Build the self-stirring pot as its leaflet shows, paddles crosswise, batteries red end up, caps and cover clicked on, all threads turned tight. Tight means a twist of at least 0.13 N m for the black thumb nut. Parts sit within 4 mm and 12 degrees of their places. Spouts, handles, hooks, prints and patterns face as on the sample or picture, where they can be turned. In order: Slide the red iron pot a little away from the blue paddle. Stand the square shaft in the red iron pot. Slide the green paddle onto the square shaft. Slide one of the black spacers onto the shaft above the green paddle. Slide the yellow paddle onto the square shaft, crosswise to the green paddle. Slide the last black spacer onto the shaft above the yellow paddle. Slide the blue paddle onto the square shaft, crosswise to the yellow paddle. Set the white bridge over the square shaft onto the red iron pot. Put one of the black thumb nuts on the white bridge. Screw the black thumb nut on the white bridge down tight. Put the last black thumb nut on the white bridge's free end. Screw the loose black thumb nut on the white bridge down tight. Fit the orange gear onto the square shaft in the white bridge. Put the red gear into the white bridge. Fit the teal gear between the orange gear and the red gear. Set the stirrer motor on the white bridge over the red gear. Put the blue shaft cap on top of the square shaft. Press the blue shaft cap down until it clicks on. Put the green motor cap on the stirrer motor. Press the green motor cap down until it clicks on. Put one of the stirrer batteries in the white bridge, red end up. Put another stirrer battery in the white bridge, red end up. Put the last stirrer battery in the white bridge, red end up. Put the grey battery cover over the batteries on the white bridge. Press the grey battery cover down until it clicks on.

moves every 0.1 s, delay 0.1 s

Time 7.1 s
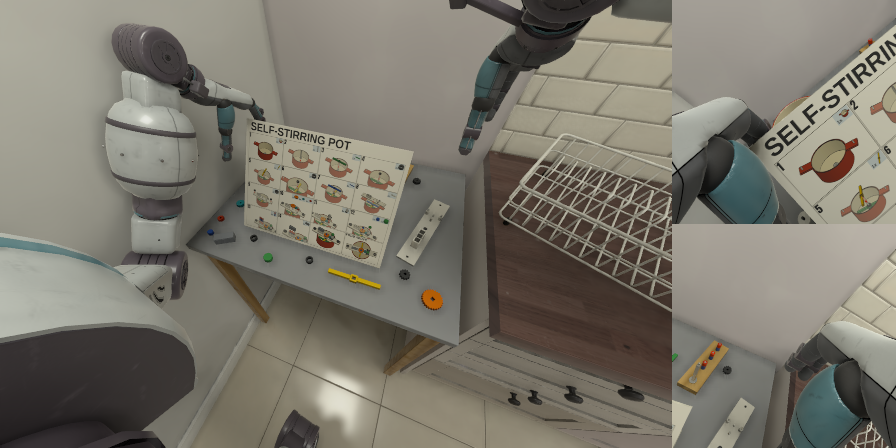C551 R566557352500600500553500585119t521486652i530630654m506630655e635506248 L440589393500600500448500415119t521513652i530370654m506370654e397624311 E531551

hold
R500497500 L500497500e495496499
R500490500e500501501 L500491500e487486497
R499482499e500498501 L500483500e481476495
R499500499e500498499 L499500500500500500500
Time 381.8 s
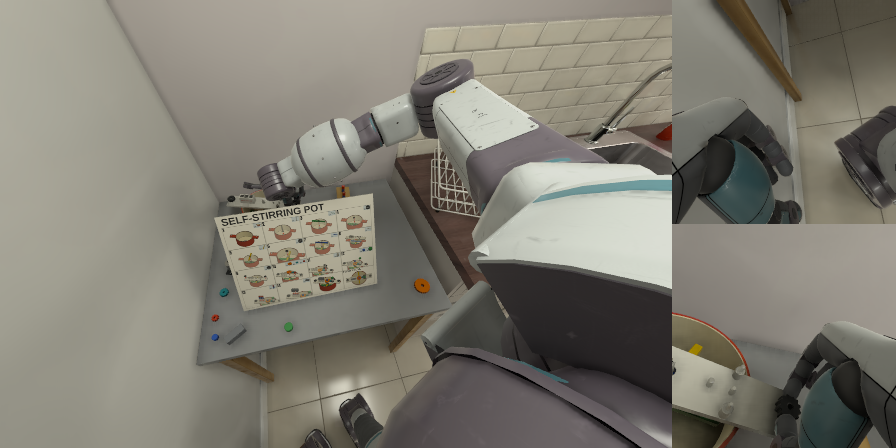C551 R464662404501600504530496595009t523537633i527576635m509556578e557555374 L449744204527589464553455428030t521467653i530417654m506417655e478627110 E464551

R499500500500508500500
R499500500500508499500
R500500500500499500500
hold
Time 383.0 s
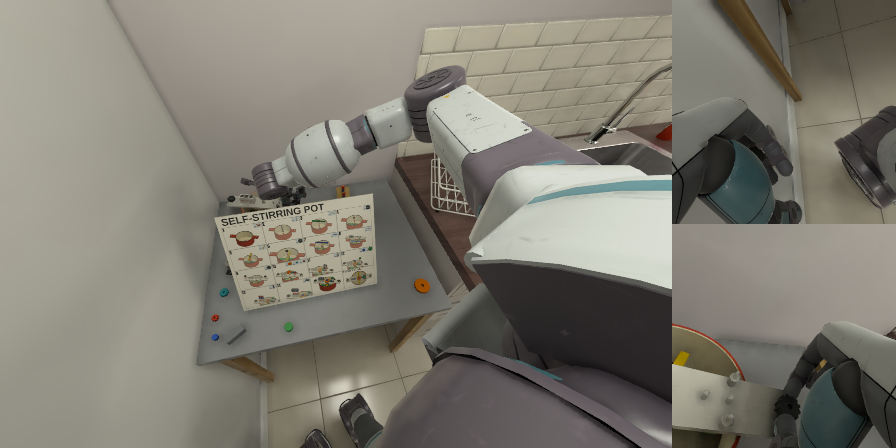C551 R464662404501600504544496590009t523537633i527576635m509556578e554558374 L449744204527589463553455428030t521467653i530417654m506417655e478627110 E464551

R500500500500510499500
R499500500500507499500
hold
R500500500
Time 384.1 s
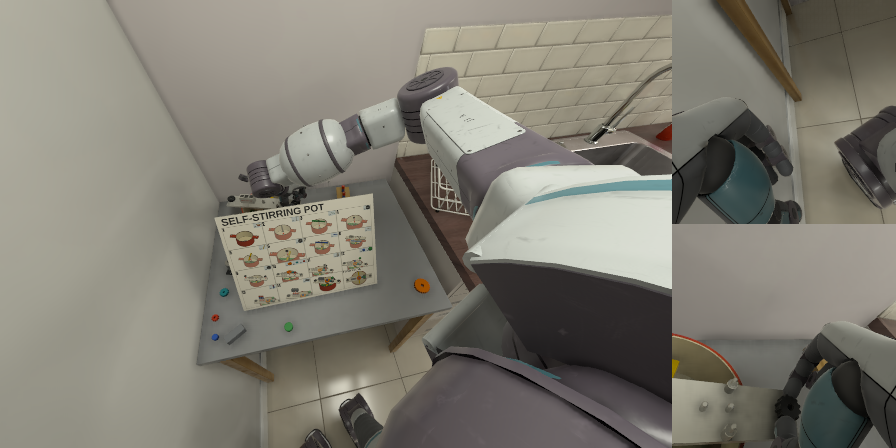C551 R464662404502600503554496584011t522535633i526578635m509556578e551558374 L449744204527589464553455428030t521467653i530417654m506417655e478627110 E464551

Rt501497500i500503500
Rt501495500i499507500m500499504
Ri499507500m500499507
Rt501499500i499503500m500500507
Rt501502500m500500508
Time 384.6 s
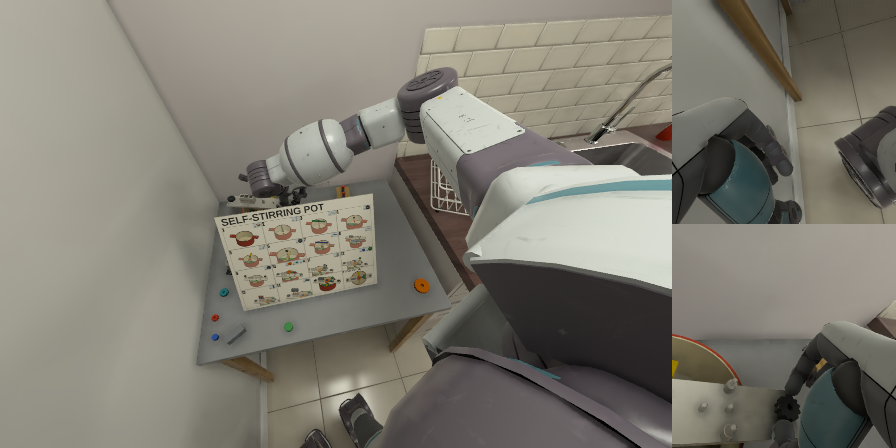C551 R464662404502600503554496584019t523530634i526584635m509555582e550558374 L449744204527589464553455428030t521467653i530417654m506417655e478627110 E464551

Rm500500507
Rm500499506
hold
R501500500
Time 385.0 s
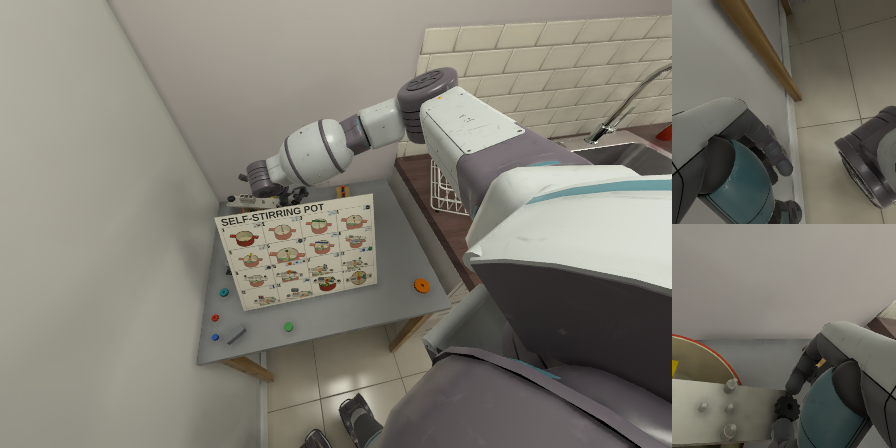C551 R464662404502600503554496584017t524532634i525584635m509555591e550558374 L449744204527589464553455428030t521467653i530417654m506417655e478627110 E464551

hold
hold
hold
R500492500t500498500i500502500
R500482500t500494500i499506500
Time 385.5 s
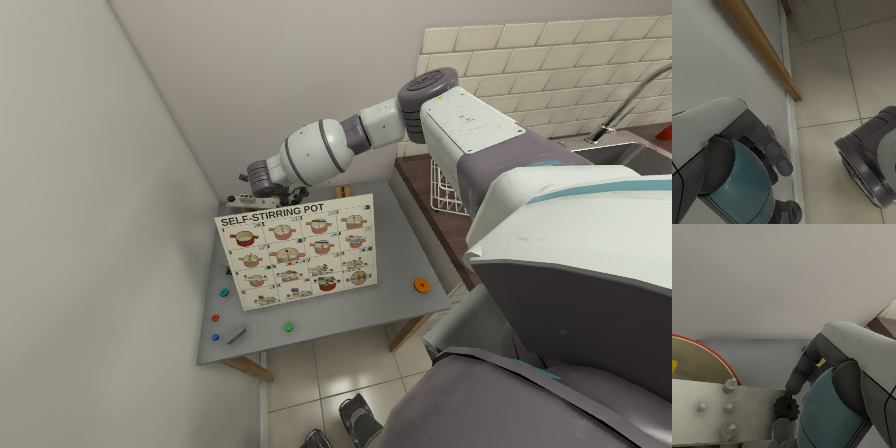C551 R464662404502600503554496584017t524532634i525584635m509554593e551558374 L449744204527589464553455428030t521467653i530417654m506417655e478627110 E464551

R500468500t500491501i499509501
R500458500t498490506i498509506e509478502
R503449501e513472502
R510447502e519472501
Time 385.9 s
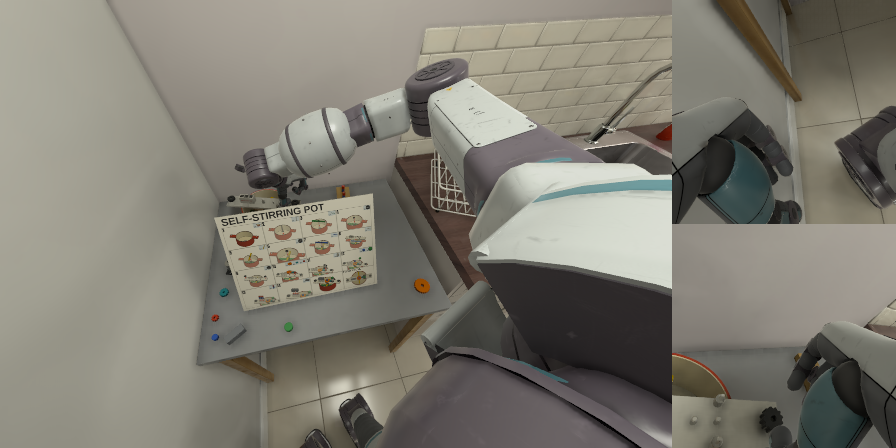C551 R464650404502600503554496584030t524523636i524593638m509554593e554553374 L449744204527589464553455428030t521467653i530417654m506417655e478627110 E464551

R526457504500497500500e535477498
R542470508500495500500e551482494
R554488510500492500500e560490489
R557500511499490500500t501500500e563496485
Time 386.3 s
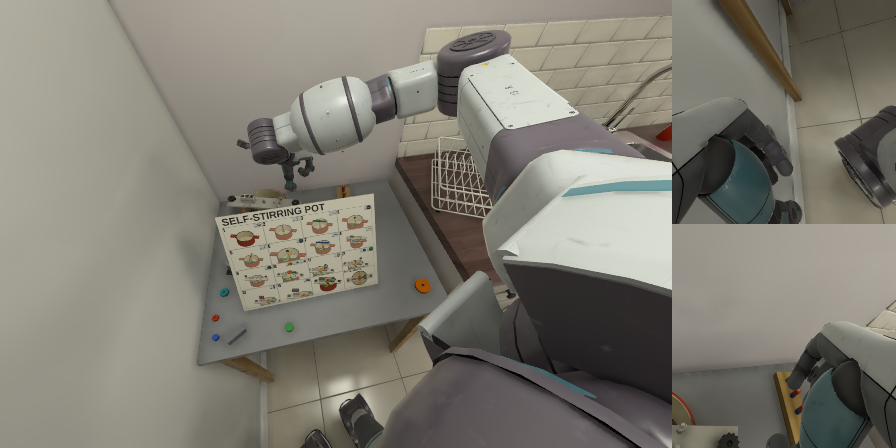C551 R474632405502600504551496586035t522520640i523596641m509554593e568543373 L450744204527589464553455428030t521467653i530417654m506417655e478627110 E464551

R558509511499489500500e564500481
R556511510500488500500e564502477
R556512509500487500500e563503473
R556513508500486500500e562504469
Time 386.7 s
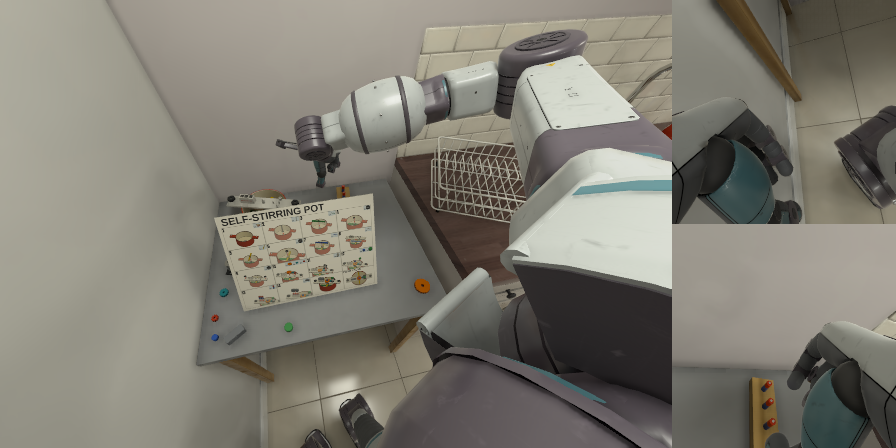C551 R497634409502600503537496593035t523520640i523596641m509554593e594542365 L449744204527589464553455428030t521467653i530417654m506417655e478627110 E464551

R557515502500485500500e562505464
R555515493500484501500
R551516480500484501500
R546518469500484501500
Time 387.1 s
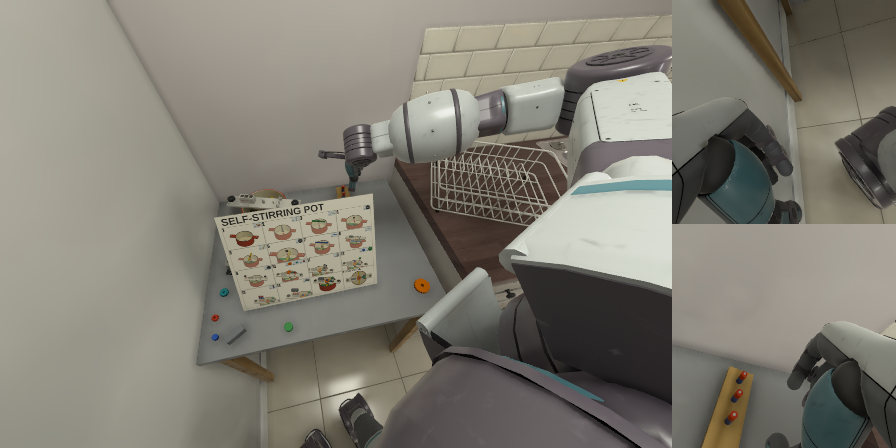C551 R520640410501600503516497599035t523520640i523596641m509554593e619544351 L449744204527589464553455428030t521467653i530417654m506417655e478627110 E464551

R539517460501484501500
R534517455500484500500
R531516452500484500500
R529516452499485501500e537502451
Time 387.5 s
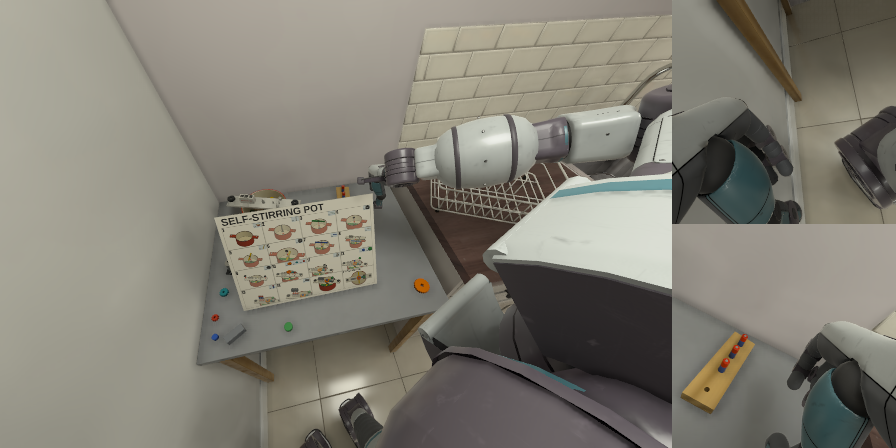C551 R537647395500600504493496600035t523520640i523596641m509554593e639547332 L449745204527589464553455428030t521467653i530417654m506417655e477627110 E464551

R528516451499485501500e534501449
R528516451499486501500e530497450
R528514452500486501500e527493450
R529517451499487500500e522493452
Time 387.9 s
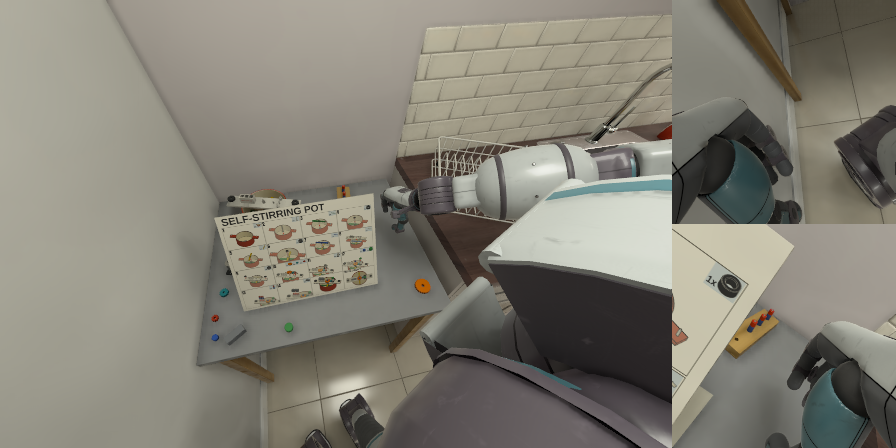C551 R549653374499600504471496596035t523520640i523596641m509554593e653546311 L449744204527589464553455428030t521467653i530417654m506417655e478627110 E464551

R528517451499488500500e520492452
R528517451499490500500
R528516451500491500500
R528516452500493500500
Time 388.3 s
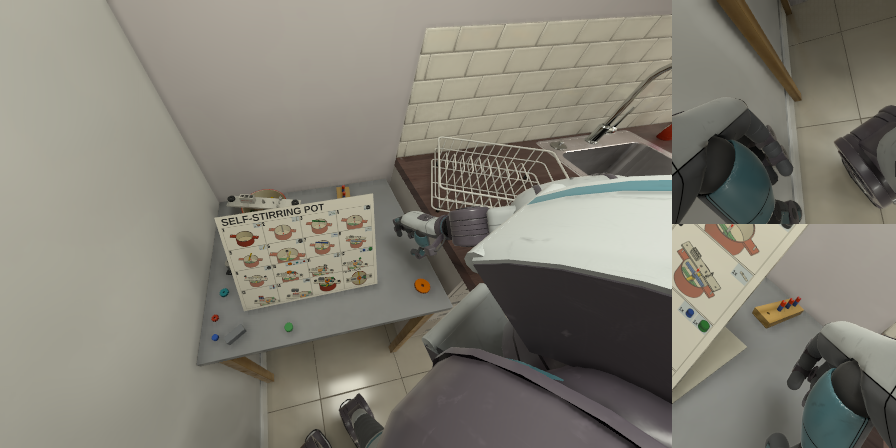C551 R560660354499600504455496589035t523520640i523596641m509554593e662543291 L449744204527589464553455428030t521467653i530417654m506417655e478627110 E464551

R526516455499496501500
R523516460e508501456
R516516472e505506468
R509514485e502508483
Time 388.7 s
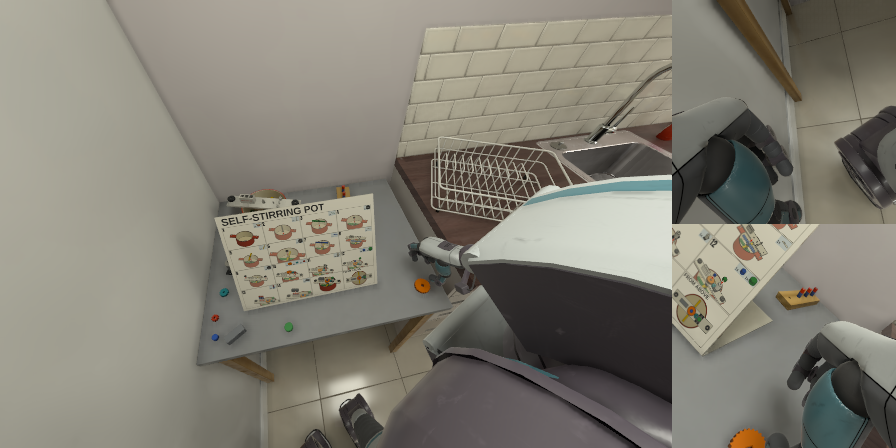C551 R571667335498600504449496586035t523520640i523596641m509554593e666541272 L449744204527589464553455428030t521467653i530417654m506417655e478627110 E464551

R504509495
hold
hold
hold
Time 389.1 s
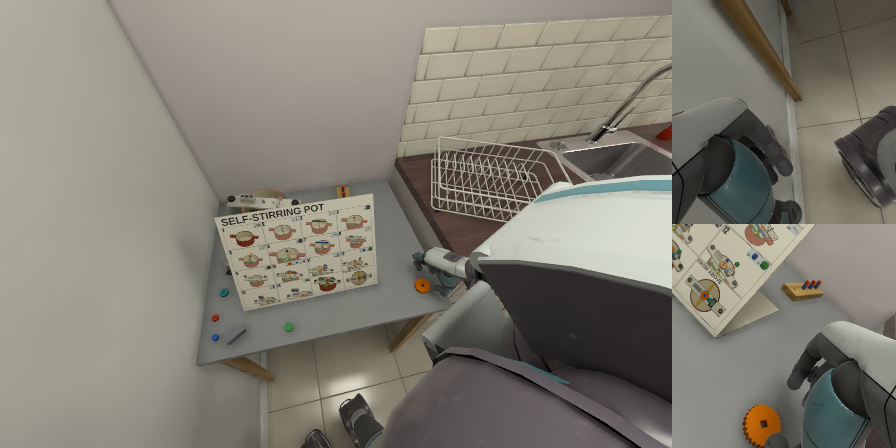C551 R573671331498600503449496586035t523520640i523596641m509554593e667543267 L449744204527589464553455428030t521467653i530417654m506417655e478627110 E464551

hold
Re499495509
Re498490517
Re497487522
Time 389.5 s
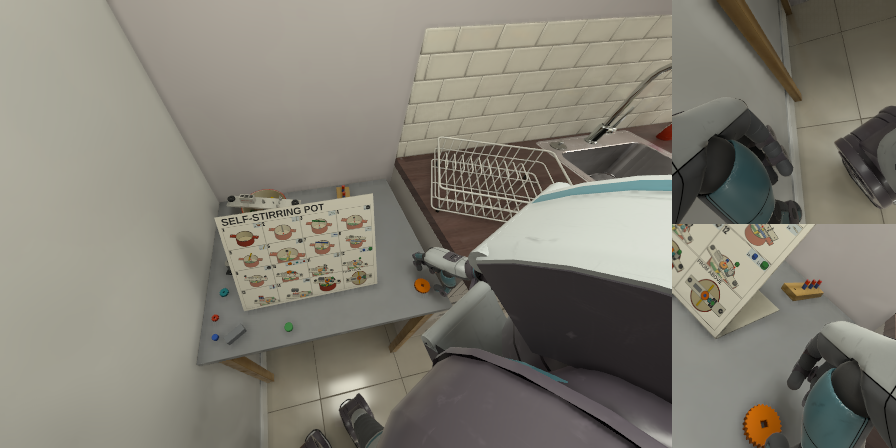C551 R573670331498600503449496586035t523520640i523596641m509554593e667543269 L449744204527589464553455428030t521467653i530417654m506417655e478627110 E464551

Re496487522
R500501500e495488522
Re495488522
Re495488522
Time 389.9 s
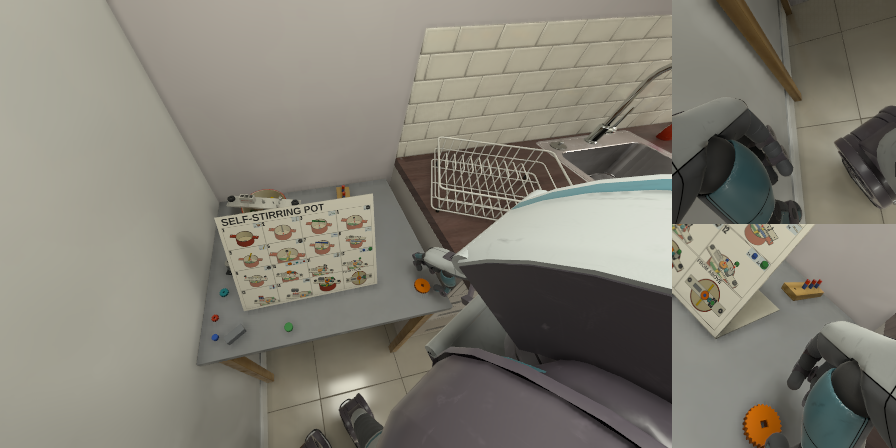C551 R573671331498600503449496586035t523520640i523596641m509554593e665537277 L449744204527589463553455428030t521467653i530417654m506417655e478627110 E464551

R500500500e494488522
R501500500500500499500e493489522
R500500500e493490522
Re493490521
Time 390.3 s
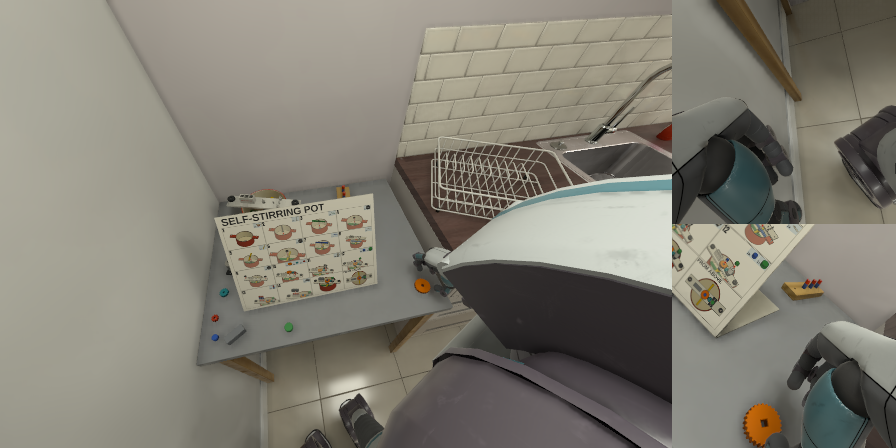C551 R574671331498600503449497586035t523520640i523596641m509554593e663532286 L450744204527589463553455428030t521467653i530417654m506417655e478627110 E464551

R500501499e492491522
Re492491520
Re492492519
Re492492519
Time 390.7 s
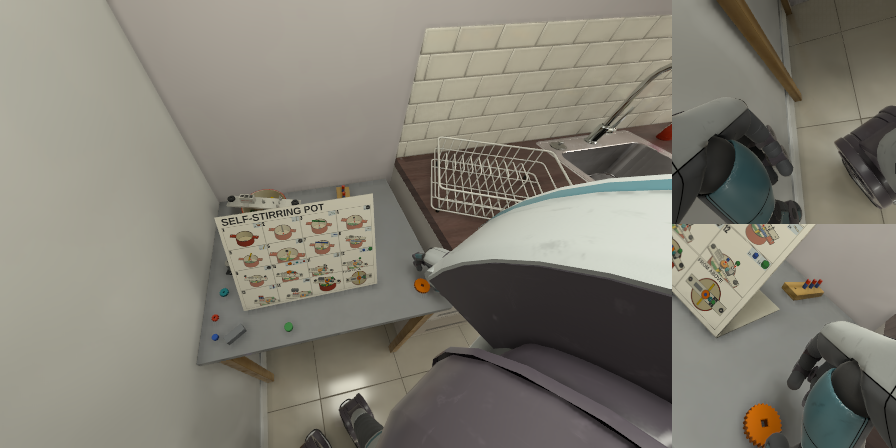C551 R573671331498600503449496586035t523520640i523596641m509554593e660529295 L449744204527589464553455428030t521467653i530417654m506417655e478627110 E464551

hold
hold
hold
hold
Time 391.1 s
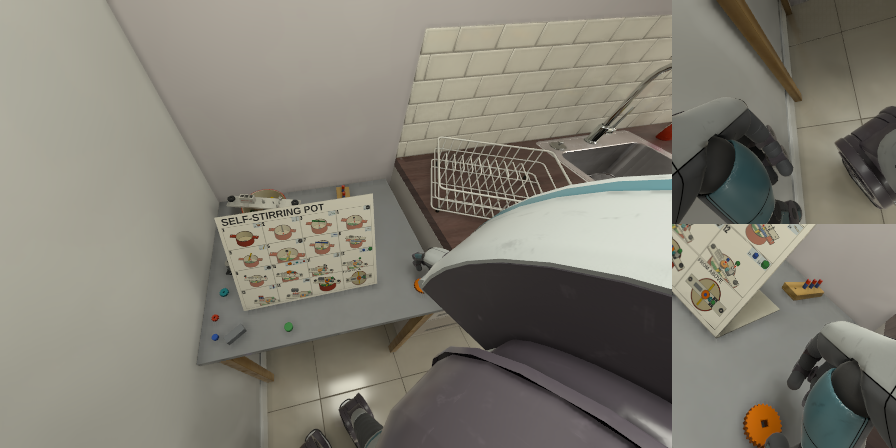C551 R573671331498600503449497586035t523520640i523596641m509554593e658527299 L449745204527589463553455428030t521467653i530417654m506417655e478627110 E464551

hold
hold
R500500500500503500500
R501500499500507500500
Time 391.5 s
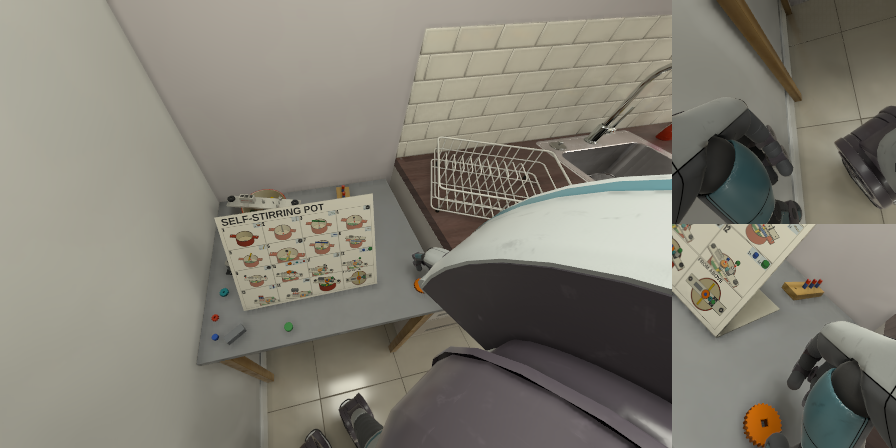C551 R573671331499600503449497586035t523520640i523596641m509554593e658527299 L449745204527589464553455428030t521467653i530417654m506417655e478627110 E464551

R501500499500511500500
R501500499500515500500
R501500499500517500500
R501501499500516499500
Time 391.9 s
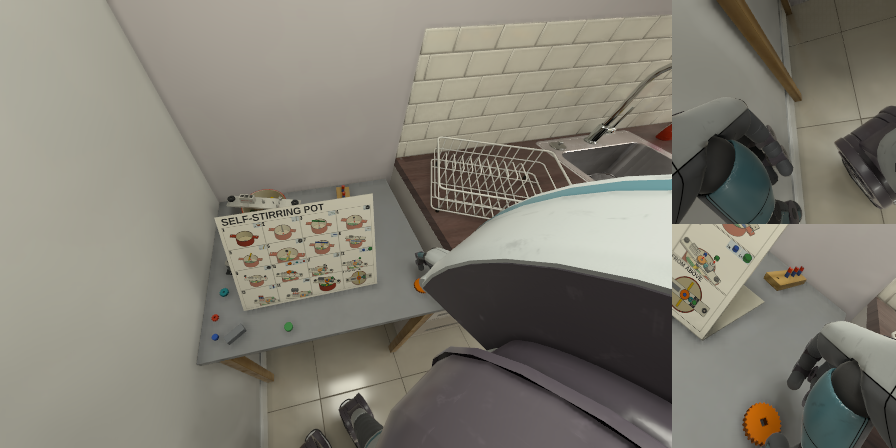C551 R574671331499600503466496594035t523520640i523596641m509554593e657528301 L449745204527589464553455428030t521467653i530417654m506417655e478627110 E464551

R500500499500512499500
R501500499500508499500
R500500499500504500500
hold
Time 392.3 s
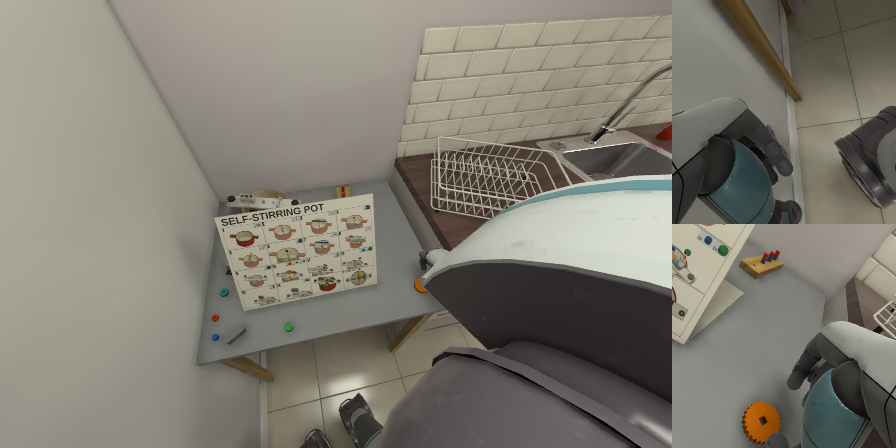C551 R574671330500600503481497598035t523520640i523596641m509554593e657532304 L449744204527589463553455428030t521467653i530417654m506417655e478627110 E464551

hold
hold
R498509501e493506515
R496519502e488513527
R496526502e485520531
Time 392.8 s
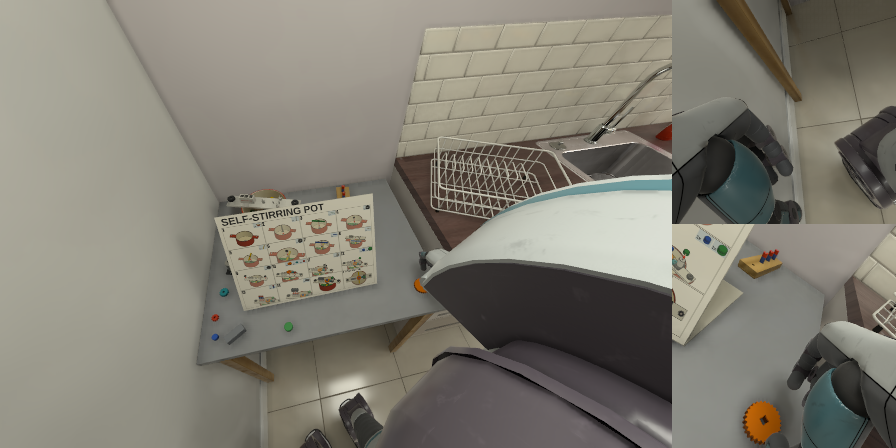C551 R574672331499600504481496598035t523520640i523596641m509554593e656533306 L449744205527589464553455428030t521467653i530417654m506417655e478627111 E464551

R496526503e487520527
R498521501e489516521
R499515499
R500506500
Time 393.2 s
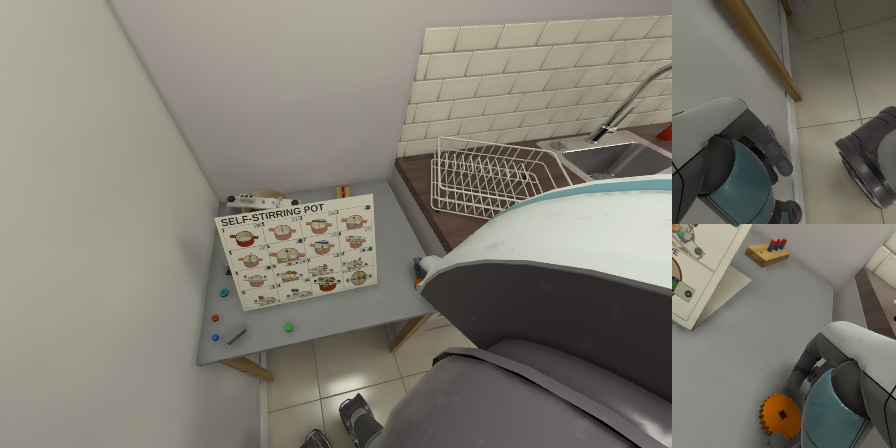C551 R572682330499600503481497598035t523520640i523596641m509554593e650540317 L450744204527589463553454428030t521467653i530417654m506417655e478627110 E464551

hold
hold
R501503501500500500500
Rt501499502
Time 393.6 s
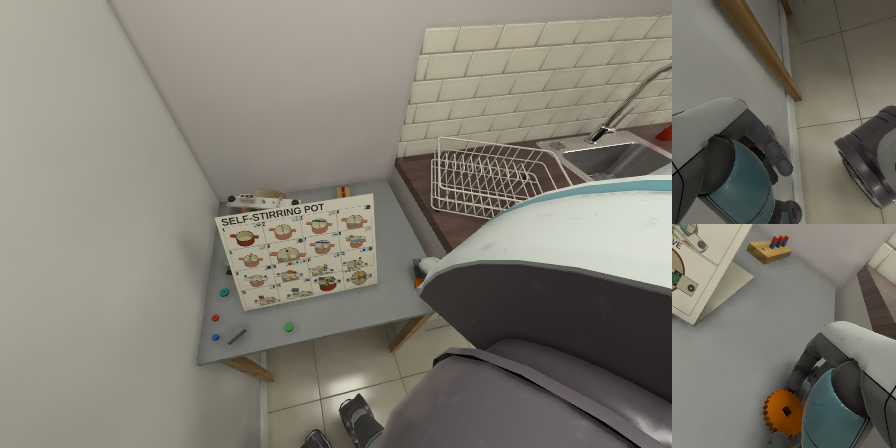C551 R572683331500600503481497598034t523521639i523596641m509554593e650541318 L449744204527589464553455428030t521467653i530417654m506417655e478627110 E464551

hold
Rt501501498i501499497
R500505500t501505494i501496494
R500506501i501496495
